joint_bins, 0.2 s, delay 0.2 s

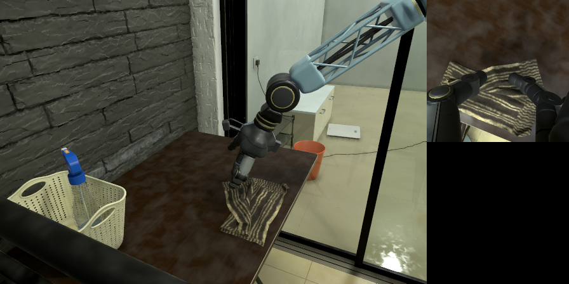R joints 33 69 40 75 -50 27 86, 968 -116 827, 42 13 -90, 37 -93 4, 36, tips 0 -31 176, 30 125 157, 0 29 178, -30 124 157. Torso joints 546. Camera 632 565 1299, 46 -78 -43, -87 -49 -5

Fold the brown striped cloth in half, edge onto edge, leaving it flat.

123 143 137 95 134 158 95 61 128 128 128 128 128 128 128 128 128 128 128 128 128
